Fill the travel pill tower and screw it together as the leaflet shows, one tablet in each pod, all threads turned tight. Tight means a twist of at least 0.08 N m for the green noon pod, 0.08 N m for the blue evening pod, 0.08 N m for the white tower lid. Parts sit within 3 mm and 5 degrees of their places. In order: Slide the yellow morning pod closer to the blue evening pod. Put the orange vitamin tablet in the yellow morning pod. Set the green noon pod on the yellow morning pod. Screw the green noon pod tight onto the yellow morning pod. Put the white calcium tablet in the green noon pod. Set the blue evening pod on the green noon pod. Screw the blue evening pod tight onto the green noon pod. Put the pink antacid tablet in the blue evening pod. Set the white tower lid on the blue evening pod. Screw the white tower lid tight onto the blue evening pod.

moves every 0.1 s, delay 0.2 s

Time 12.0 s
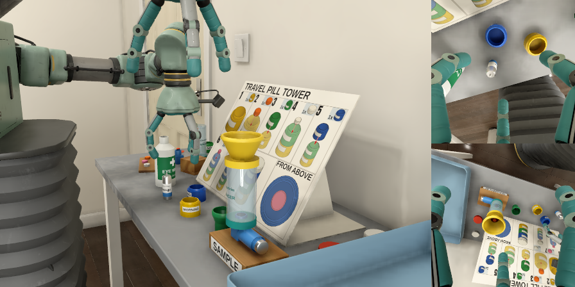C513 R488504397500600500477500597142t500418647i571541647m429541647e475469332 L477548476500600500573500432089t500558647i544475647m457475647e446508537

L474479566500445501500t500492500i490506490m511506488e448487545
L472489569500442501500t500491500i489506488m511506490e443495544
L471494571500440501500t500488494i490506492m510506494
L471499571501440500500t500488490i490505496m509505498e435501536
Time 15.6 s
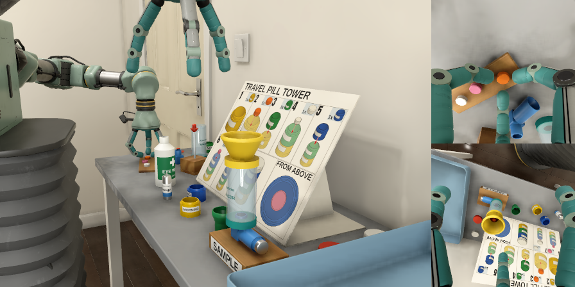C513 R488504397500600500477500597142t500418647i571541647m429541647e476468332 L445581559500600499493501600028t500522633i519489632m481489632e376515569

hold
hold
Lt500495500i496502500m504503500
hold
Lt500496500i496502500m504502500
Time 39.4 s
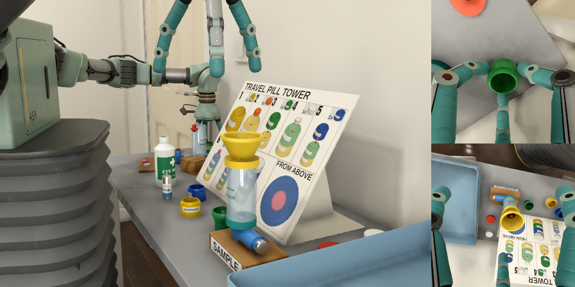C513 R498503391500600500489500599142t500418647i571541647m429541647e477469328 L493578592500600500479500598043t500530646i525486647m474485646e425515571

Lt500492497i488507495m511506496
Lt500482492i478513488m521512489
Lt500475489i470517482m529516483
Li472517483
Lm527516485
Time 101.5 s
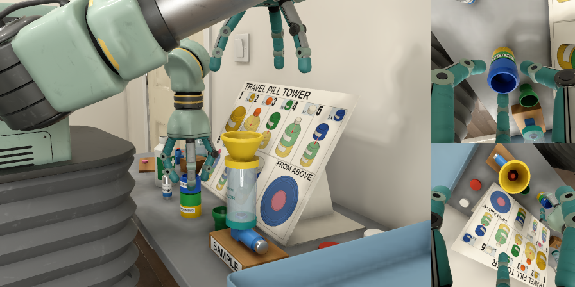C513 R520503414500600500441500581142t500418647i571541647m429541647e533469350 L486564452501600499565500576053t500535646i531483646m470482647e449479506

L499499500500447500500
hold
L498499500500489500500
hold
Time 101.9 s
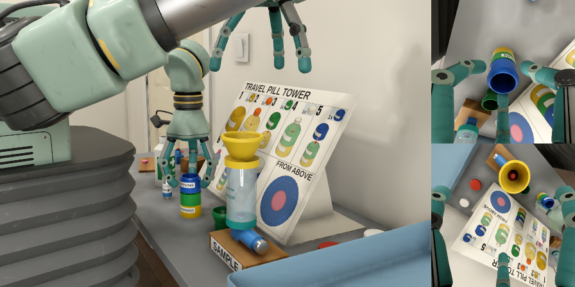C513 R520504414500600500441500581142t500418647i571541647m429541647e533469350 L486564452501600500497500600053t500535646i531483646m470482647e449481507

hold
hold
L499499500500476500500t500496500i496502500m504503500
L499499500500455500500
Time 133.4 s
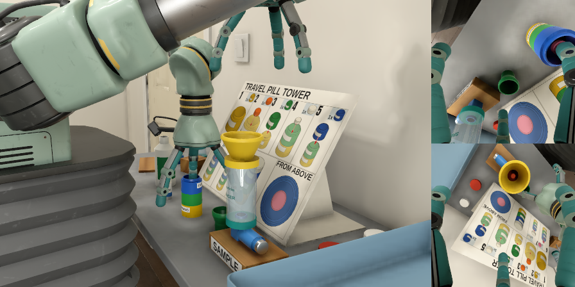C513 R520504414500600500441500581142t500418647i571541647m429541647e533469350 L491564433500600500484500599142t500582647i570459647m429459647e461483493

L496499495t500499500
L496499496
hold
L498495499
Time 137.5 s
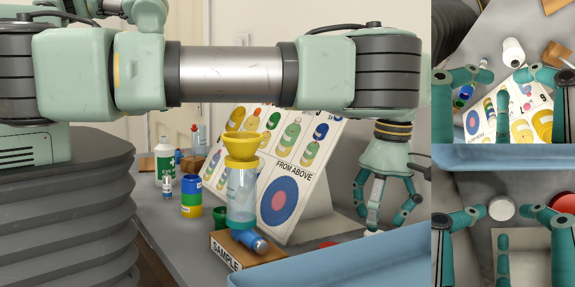C513 R573574420493600503400493507052t500466646i529517647m471517647e541506359 L462535496500600500484500599027t500522632i519489632m481489632e400467528

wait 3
R499498499
R499498498
hold
hold
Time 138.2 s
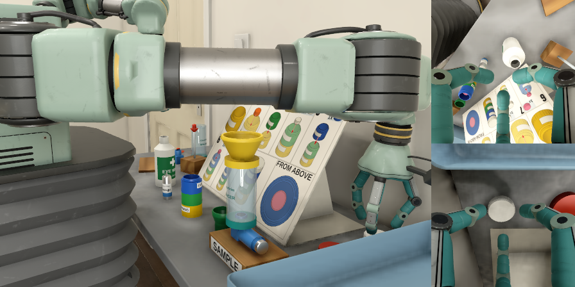C513 R573574420493600503400493506052t500466646i529517647m471517647e541506358 L462535496500600500484500599028t500522632i519489632m481489632e400467528

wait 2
R500503500
R501508499
R500512499
R500513499
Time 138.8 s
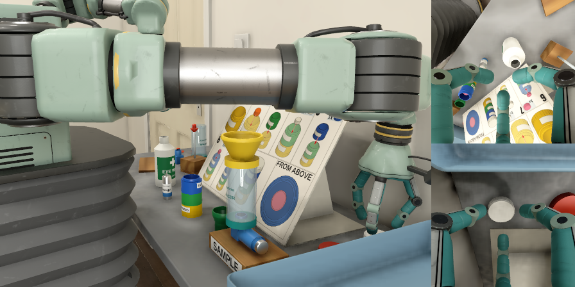C513 R574575420493600503400493506052t500466646i529517647m471517647e541506358 L462535496500600500484500599028t500522632i519489632m481489632e400467528

R499511500
R499508500
hold
hold
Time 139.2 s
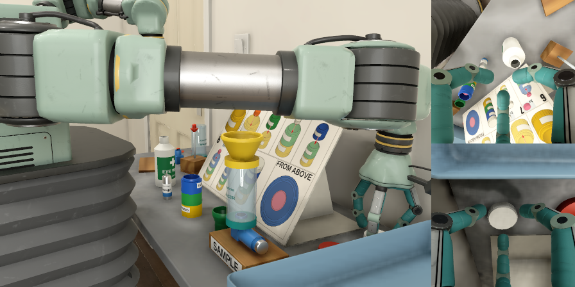C513 R574579420493600503400493506052t500466646i529517647m471517647e540509359 L462535496500600500484500599028t500522632i519489632m481489632e400467528

R499499499
Rt500504500i497498500m503498500
Rt500504499i494497498m506497498
Rt500510497i486492495m514492495
Rt500515495i481489492m519489492
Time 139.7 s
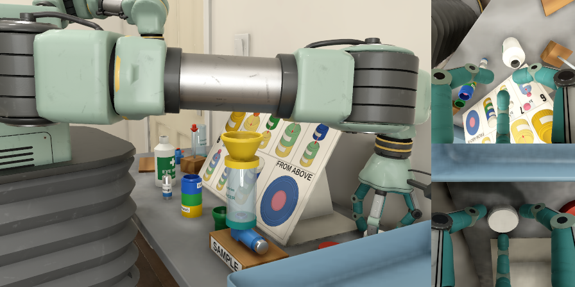C513 R574580420493600503400493506048t500468646i528516647m472516647e540509359 L462535496500600500484500599028t500522632i519489632m481489632e400467528

Rt500509497i489493496m511493496
R501499498499500499500t500502500i497498500m503498500
R504500497498500497500t500501500i499499500m501499500
R506500495498500496500t500501500i499499500m501500500
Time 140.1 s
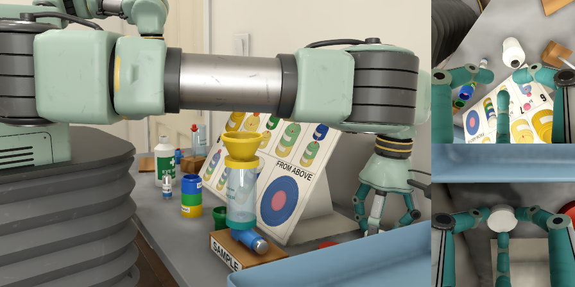C513 R574580420493600503400493506038t500471645i523513645m477513645e540509359 L462535496500600500484500599028t500522632i519489632m481489632e400467528

R507501494498500495500t500501500i500499500m499500500
R507501494498500496500t500499500i501500500
R505501495498500496500
R503500497m499500500
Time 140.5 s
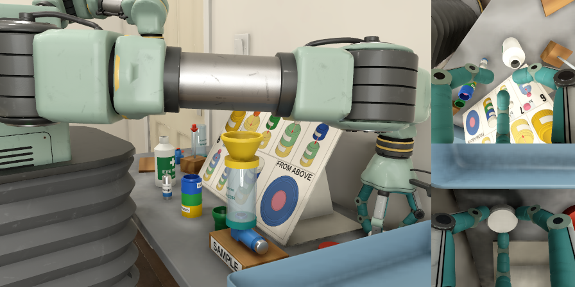C513 R576580419497600501400497506041t500470646i524514646m475514646e541509359 L462535496500600500484500599028t500522632i519489632m481489632e400467528

Rt500502500i499499500m501499500
Ri497498499m503498499
Rt500503499i496498499m504498499
Rt500508497i489494496m511494496
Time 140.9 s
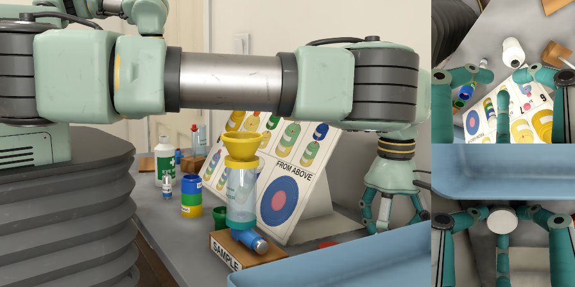C513 R578581418500600500400500506041t500470646i524514646m476514646e541509359 L462535496500600500484500599028t500522632i519489632m481489632e400467528

Rt500516494i480489491m520489491
Rt500522491i474485485m526485485
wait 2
Rm525485486
hold
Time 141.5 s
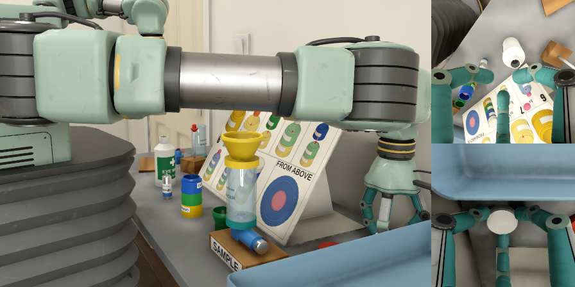C513 R578581418500600500400500506037t500471646i522513645m477513645e541509359 L462535496500600500484500599028t500522632i519489632m481489632e400467528

hold
R499495499
R499489499
R499477498
R498464497
R497449493500498500500
R493440488500494500500
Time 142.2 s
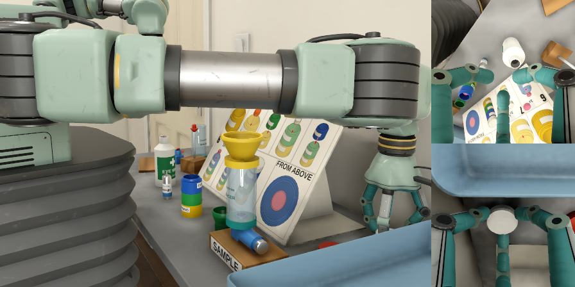C513 R578577417500600500400500506037t500471646i522513645m477513645e541505358 L462535496500600500484500599028t500522632i519489632m481489632e400467528

R485437480500485500500
R477440471500476500500
R467447464500465500500
R460453463500456501500
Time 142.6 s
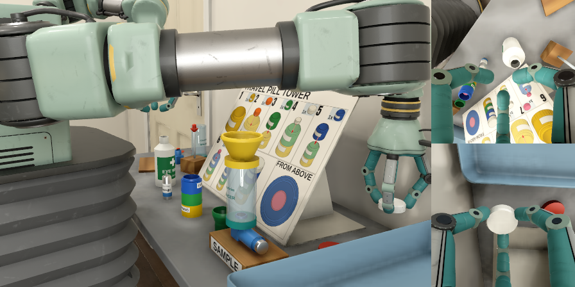C513 R574556412501600500400501493037t500471646i522513645m477513645e540494350 L462535496500600500484500599028t500522632i519489632m481489632e400467528

R454458472499448501500
R452461485499442501500
R452462503499437500500
R452463517500433500500
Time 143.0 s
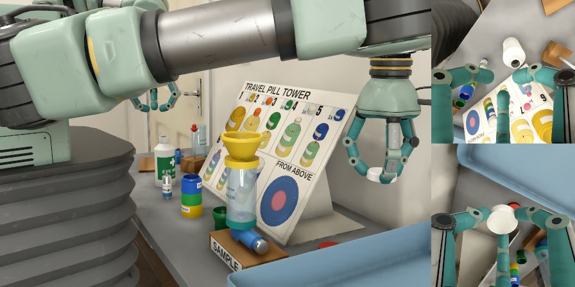C513 R562543402500600500414500449037t500471646i522513645m477513645e536485336 L462535495500600500484500599028t500522632i519489632m481489632e400467528

R452463527500430500500
R451464530500429500500i476484486 L499499500
R451464531499429500500
R451465531499429500500
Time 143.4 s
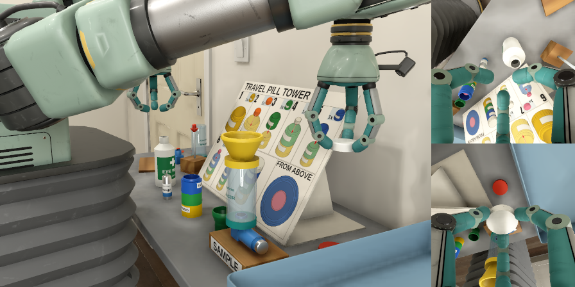C513 R547531408501600500474501404037t500471646i522513645m477513645e534476339 L462535496500600500484500599028t500522632i519489632m481489632e400467528

R452467531500429501500
R453471531500429501500
R454482531500429501500
R454496530500429500500i475485486m524485487
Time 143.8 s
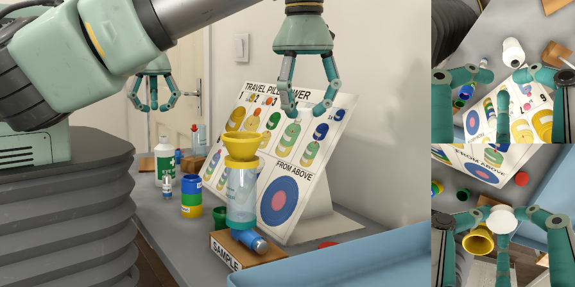C513 R531520418501600500552500415037t500471646i523512645m478513645e532466349 L462535496500600500484500599028t500522632i519489632m481489632e400467528

R455511530500429500500
R456524530500429501500
R457532530500429501500
R457536530500429501500
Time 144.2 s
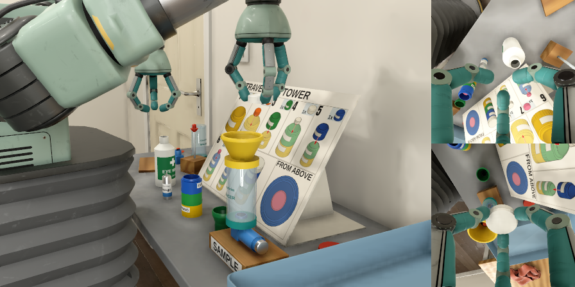C513 R516519429501600500598499479037t500471646i522512645m478513645e531463362 L462535496500600500484500599028t500522632i519489632m481489632e400467528

R457536530501429501500
R457537530501430501500
R459539529501434500500
R461543528501441500500
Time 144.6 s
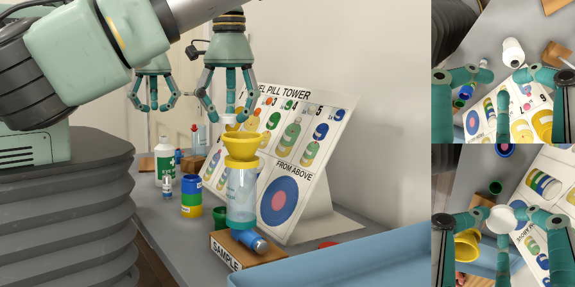C513 R503531439500600500582500557037t500471646i522512645m478513645e531468377 L462535496500600500484500599028t500522632i519489632m481489632e400467528

R467544524500453500500t500522490m523484486
R474544519500465500500
R482536512500479500500
R489527507
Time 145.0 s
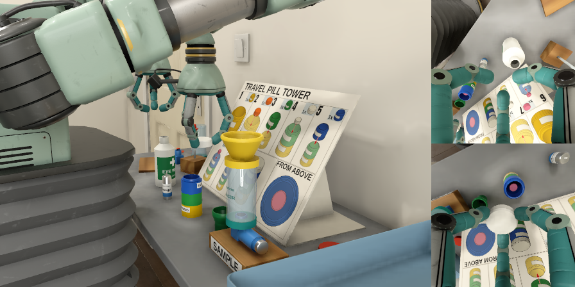C513 R490545449500600499531500595037t500471646i522513645m477513645e528475393 L462535496500600500484500599028t500522632i519489632m481489632e400467528

R494515502501496501500
hold
R499501499
hold
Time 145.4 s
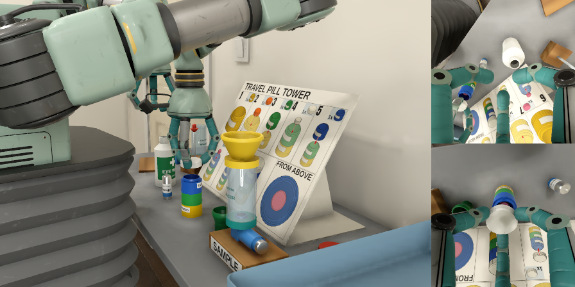C513 R487554452500600500518500598037t500471646i522513645m477513645e528479397 L462535496500600500484500599028t500522632i519489632m481489632e400467528

R500499499
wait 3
R501499498
hold
hold
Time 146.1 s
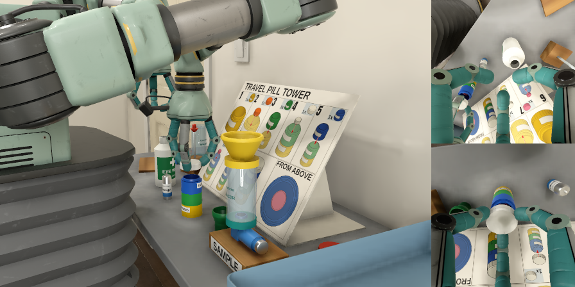C513 R487555452499600500517500598037t500471646i522513645m477513645e528480397 L462535496500600500484500599028t500522632i519489632m481489632e400467528

R500499498i477484486
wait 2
Re498495501
Re494485502
Re489475503
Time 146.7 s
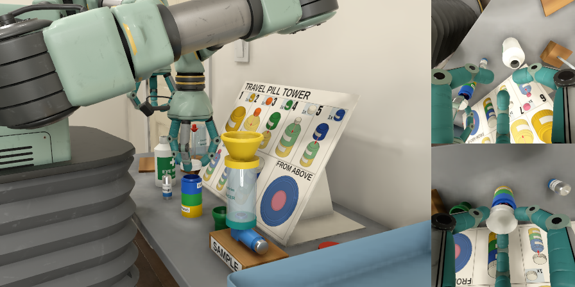C513 R487555452499600500517500598037t500471646i522512645m477513645e528479397 L462535496500600500484500599028t500522632i519489632m481489632e400467528

Re487472503
Re487474503
hold
hold
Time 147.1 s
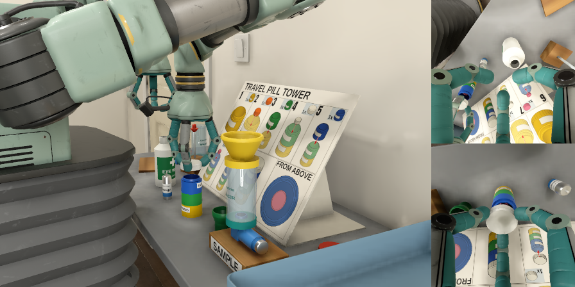C513 R487555452500600500517500598037t500471646i522512645m477513645e524471398 L462535496500600500484500599028t500522632i519489632m481489632e400467528

hold
hold
R500507501
R500514502
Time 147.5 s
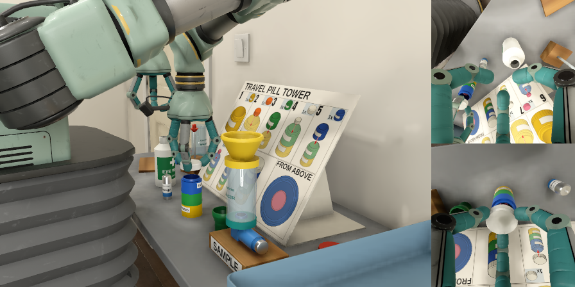C513 R487555452499600500517500598037t500471646i522512645m477513645e523468398 L462535496500600500484500599028t500522632i519489632m481489632e400467528

R499516502
R499511501
R500507500
R500506499500504499500
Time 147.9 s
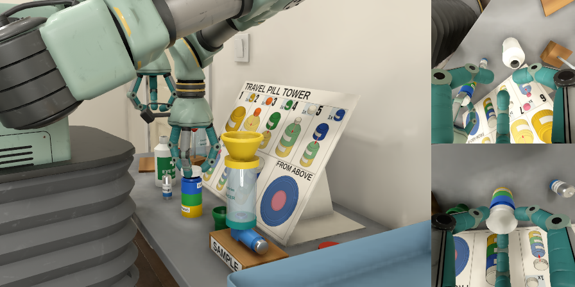C513 R487559453499600500517500598037t500471646i522512645m477513645e523471400 L462535496500600500484500599028t500522632i519489632m481489632e400467528

R500505498500524500500
R501506498500548500500
R502506497500566500500
R502506497500574500500
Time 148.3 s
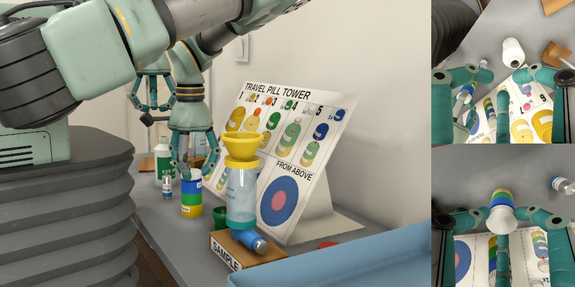C513 R487561453500600500538500593037t500472645i522512645m477513645e524473400 L462535496500600500484500599028t500522632i519489632m481489632e400467528

R501505497500576500500
R501505496500577500500
R501505496500577500500
R501505496500577500500
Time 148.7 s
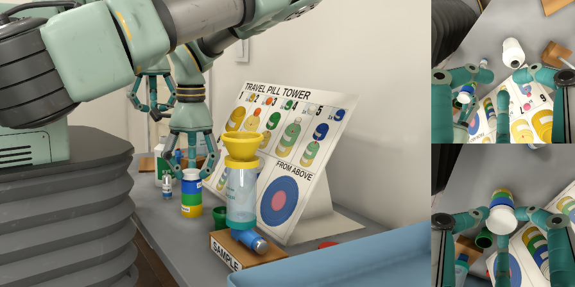C513 R487561453500600501594500533037t500471645i523512645m478513645e525475399 L462535496500600500484500599028t500522632i519489632m481489632e400467528

R500505496500577500500
R500505496500577500500
R500505496500577500500
R499505496499577500500
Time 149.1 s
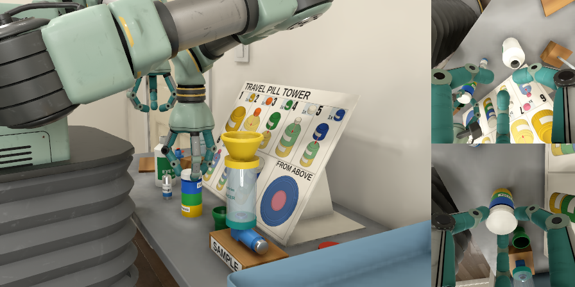C513 R487561452500600501586500450037t500471645i523512645m478513644e527479399 L462535496500600500484500599028t500522632i519489632m481489632e400467528

R499505496499577500500m522485488
R499505496499577500500
R499505496500577500500
R499505497500577500500
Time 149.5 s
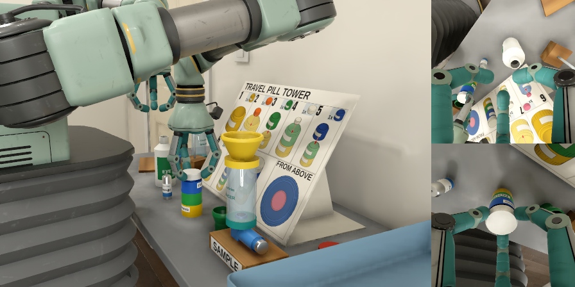C513 R487561452500600500507500400037t500471645i522512645m477512644e528483398 L462535496500600500484500599028t500522632i519489632m481489632e400467528

R499505497500577500500
R499505498499577501500e503517501
R499505498499577501500e503519501
R499505498499578501500
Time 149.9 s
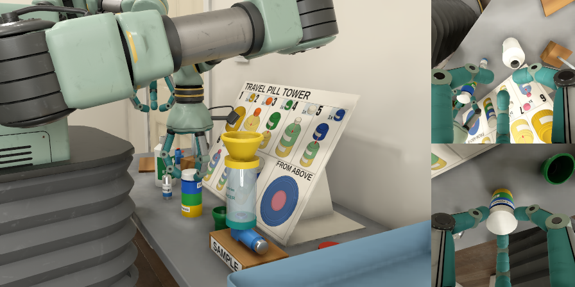C513 R487561452500600501436501423037t500471645i522512645m477512645e530488398 L462535496500600500484500599028t500522632i519489632m481489632e400467528

R499505499499578500500
R499505499499577500500
R500505499499577500500
R500505499500577501500
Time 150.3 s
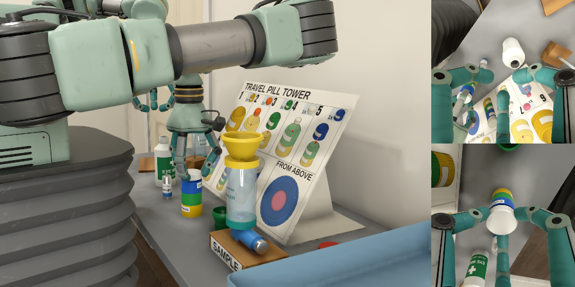C513 R486561452500600500400500499037t500471645i522512645m477512645e530494399 L462535496500600500484500599028t500522632i519489632m481489632e400467528

R500505499500577501500
R501504499500573501500
R500503498500553500500
R500501498499530500500t500517493i482488491m517488491
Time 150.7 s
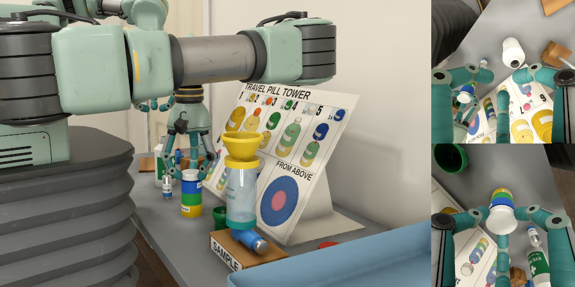C513 R487561453500600500441500581037t500471645i522512645m477512645e531501399 L462535496500600500484500599028t500522632i519489632m481489632e400467528

Rt500506498i494496498m506496498
Rt500499500i501500500m499500500
Rt500498500i501501500m499501500
Rt500497500i502501500m498501500
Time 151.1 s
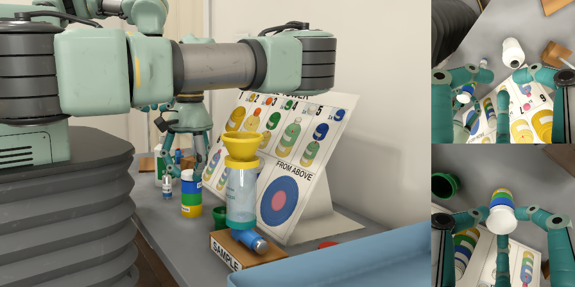C513 R487561453500600500456500590040t500470645i523513645m476513645e531503399 L462535496500600500484500599028t500522632i519489632m481489632e400467528

Ri502501500m498501500
R500499498
Rt500501500
R500498498501496500500t500500501i503502500m498501500
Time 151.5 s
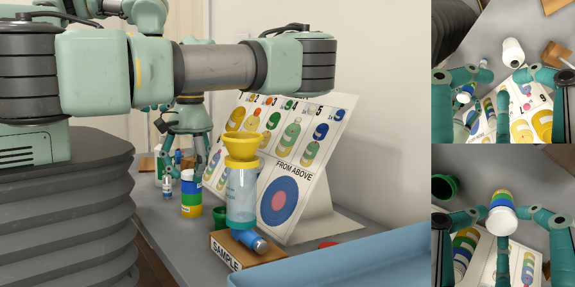C513 R487562453500600499456501590045t500467645i526514645m474515645e531503399 L462535496500600500484500599028t500522632i519489632m481489632e400467528

R500498498501475500500t500499501i503502501m497502501
R500497498500451500500t500498501i503502501
R500497498500433500500i502502501m498502501
R500497498500425500500i502502501
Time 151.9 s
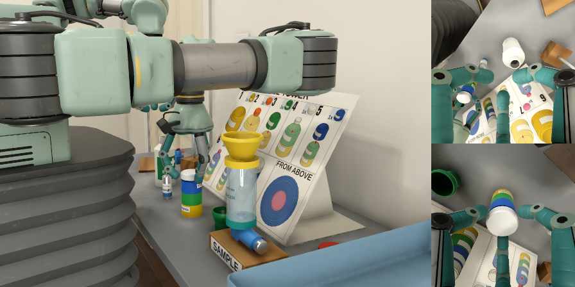C513 R487561453500600500437500578050t500467646i528516646m471516646e531501398 L462535496500600500484500599028t500522632i519489632m481489632e400467528

R500496498500423500500t500499500
R501496498500422500500m499501500
R500497498500421500500
R500498498500421500500
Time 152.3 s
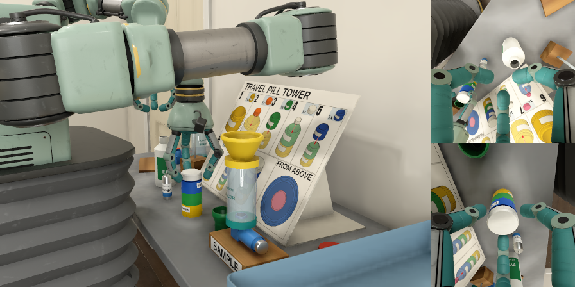C513 R487560452500600500400500491053t500465647i530517647m470517646e530494398 L462535496500600500484500599028t500522632i519489632m481489632e400467528

R500499498500421500500
R500499498500421500500
R500499499500422500500
R500498499500422501500
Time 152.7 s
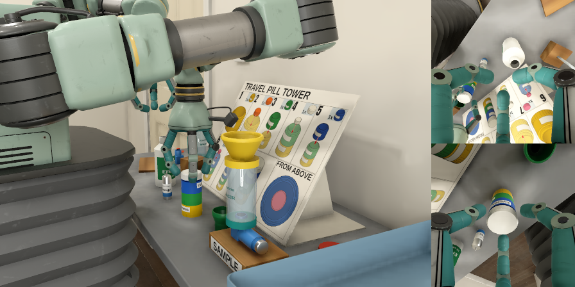C513 R487560452501600500436500423053t500465647i530518647m470518646e529487398 L462535496500600500484500599028t500522632i519489632m481489632e400467528

R500499499500422501500
R500499498500421500500
R499499498500421500500
R499499498500421500500
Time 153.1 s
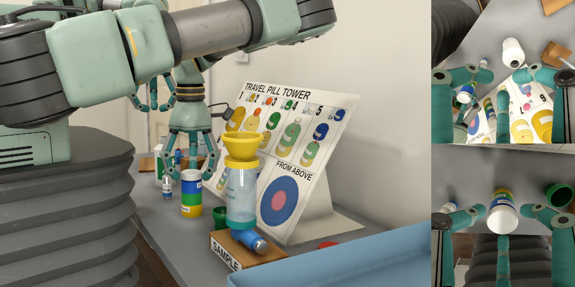C513 R487560452500600500520500402053t500465647i530518647m470518646e528482399 L462535496500600500484500599028t500522632i519489632m481489632e400467528

R499498499500421500500
R500499499500421500500
R500498499500421501500
R500499498500422501500
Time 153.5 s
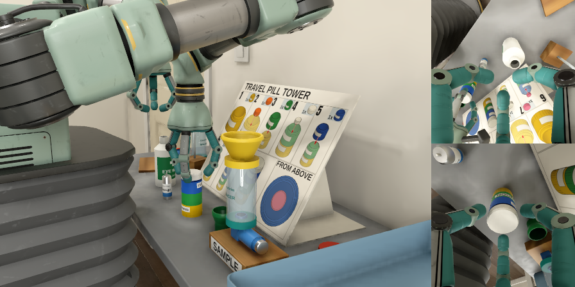C513 R487560452501600500594499465053t500465647i530518647m470518646e526478399 L462535496500600500484500599028t500522632i519489632m481489632e400467528

R500499498500422501500
R500499499501422500500
R500499498500421500500
R500499499500425500500
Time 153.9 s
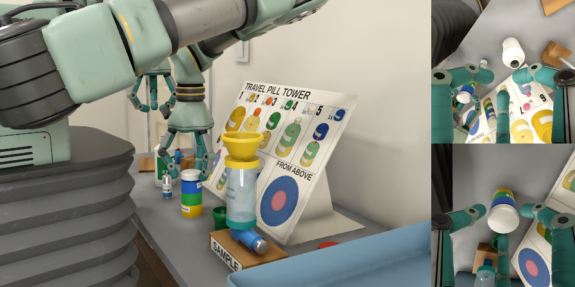C513 R487560452500600500586500551053t500465647i530518647m470518646e525475399 L462535496500600500484500599028t500522632i519489632m481489632e400467528

R500499499500446500500
R499499499500470500500
hold
hold
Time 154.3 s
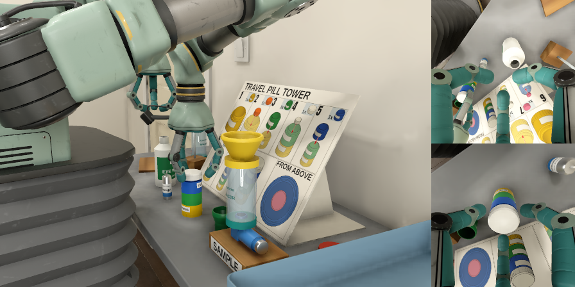C513 R487560452500600500544500590053t500465647i530518647m470518646e524473400 L462535496500600500484500599028t500522632i519489632m481489632e400467528

hold
hold
R499499499500475500500t500505500i495497500m503498501
R499500499500455500500
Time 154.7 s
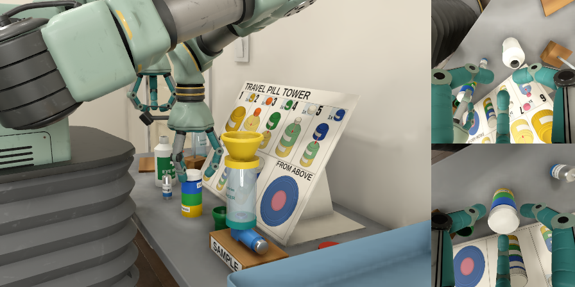C513 R487560452500600500543500590053t500465647i530518647m470518646e524473400 L462535496500600500484500599028t500522632i519489632m481489632e400467528

R499500499500456500500t500505500i495497500m504497500
R500500499500473500500t500505500i495497500m505497500
Rt500505500i495497500m505497500
Rt500499500i499499500m502499500
